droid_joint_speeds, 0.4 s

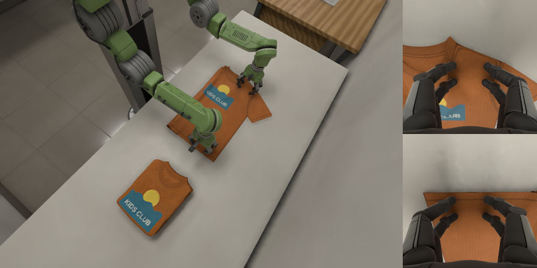R joints 0 0 26 69 141 116 -39, 492 -197 819, 0 0 -100, -100 0 0, 50, tips 19 -33 146, 18 33 146, -18 33 146, -18 -33 146. L joints 1 1 23 72 141 117 -40, 491 202 819, 0 0 -100, 100 0 0, 49, tips 18 33 146, 18 -33 147, -18 -33 147, -18 33 146. Torso joints 802. Base. Camera 600 -449 1622, -16 34 -93, 80 60 8

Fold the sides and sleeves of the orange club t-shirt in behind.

[0.00, 0.02, -0.03, -0.03, 0.02, -0.05, 0.03, 0.61, 0.000, 0.000, 0.000, 0.000, 0.000, 0.000, 0.000, 0.000, 0.000, 0.000, 0.000, 0.000, 0.00, 0.03, -0.04, -0.03, 0.03, -0.06, 0.03, 0.61, 0.000, 0.000, 0.000, 0.000, 0.000, 0.000, 0.000, 0.000, 0.000, 0.000, 0.000, 0.000, 0.000, 0.000, 0.000, 0.000]
